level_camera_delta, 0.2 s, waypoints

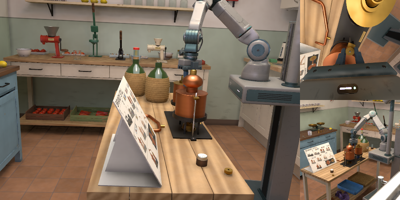R 201 262 1366, 0 100 0, 87 0 49, 25. Base. Camera 1231, 1 25 97, 100 -5 0

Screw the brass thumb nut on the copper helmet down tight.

R501500500501556500496 B500500500
